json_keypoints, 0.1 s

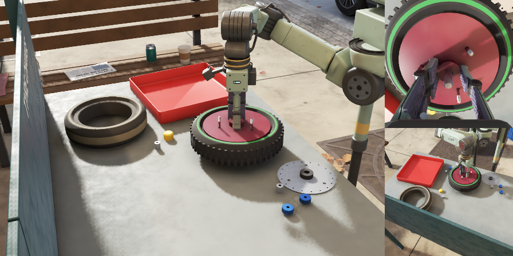R 618 -7 978, -1 0 -100, 39 92 0, 37. Camera 1036 962 1547, -25 -83 -49, -95 31 -4
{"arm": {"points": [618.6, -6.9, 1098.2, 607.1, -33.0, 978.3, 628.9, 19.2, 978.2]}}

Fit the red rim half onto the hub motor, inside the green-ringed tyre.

{"arm": {"points": [618.6, -6.9, 1098.1, 613.8, -16.1, 978.1, 621.5, 2.4, 978.1]}}
